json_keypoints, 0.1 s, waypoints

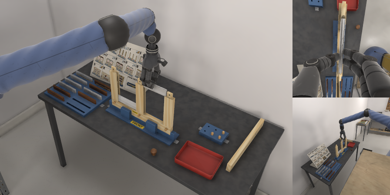R 910 -450 305, -7 -3 -100, -100 3 7, 5, tips 0 -15 176, 15 12 178, -15 13 178. Base. Camera -199 -1212 1331, 63 45 -64, 58 -81 0
{"arm": {"points": [918.3, -446.4, 424.3, 922.1, -450.5, 303.8, 897.6, -449.8, 305.6], "thumb": [0.0, -14.5, 175.9], "index": [15.2, 12.4, 177.8], "middle": [-15.2, 12.8, 177.6]}, "base": [0.0, 0.0, 0.000]}

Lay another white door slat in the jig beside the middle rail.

{"arm": {"points": [918.8, -445.2, 411.7, 919.8, -449.8, 291.4, 899.9, -449.2, 292.9], "thumb": [0.0, -0.5, 169.7], "index": [15.2, 2.3, 173.8], "middle": [-15.2, 2.8, 173.6]}, "base": [0.1, 0.1, 0.000]}
